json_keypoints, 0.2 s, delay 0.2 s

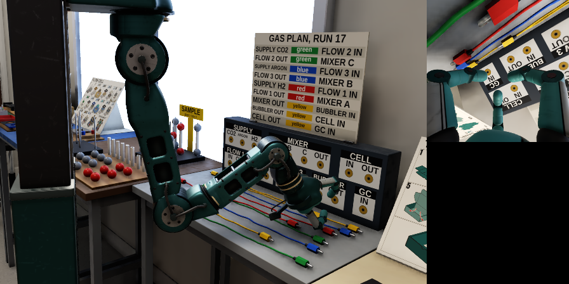R 550 -11 73, 83 36 -43, 16 58 80, 40, tips 0 -29 137, 24 14 136, -24 14 136. Base. Camera -50 -882 456, 31 93 -22, 95 -31 3
{"arm": {"points": [450.3, -54.4, 124.4, 545.1, -28.9, 49.3, 554.6, 6.1, 97.1], "thumb": [0.0, -29.3, 136.9], "index": [23.9, 13.8, 136.4], "middle": [-24.3, 14.0, 136.4]}, "base": [0.0, 0.0, 0.000]}

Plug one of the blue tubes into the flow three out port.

{"arm": {"points": [440.4, -35.7, 117.1, 543.6, -22.3, 51.4, 560.4, -12.0, 102.7], "thumb": [0.0, -28.0, 137.2], "index": [22.0, 12.4, 136.7], "middle": [-21.6, 13.0, 136.3]}, "base": [0.1, 0.0, 0.000]}
